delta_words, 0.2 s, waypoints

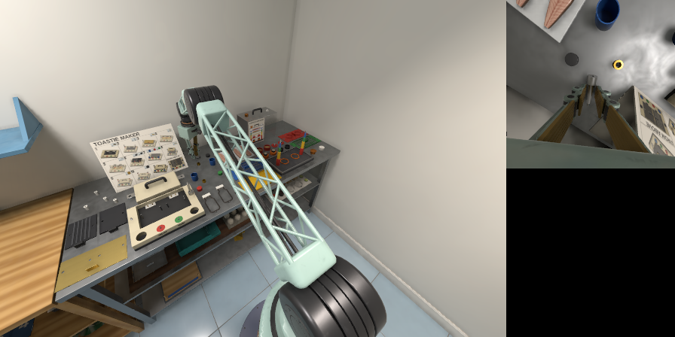R -422 713 1002, -6 100 2, -44 0 -90, 25. Base. Camera 743, 0 65 76, 100 0 0

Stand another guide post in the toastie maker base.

R down 2 tipaway 0 open 1 B500500500
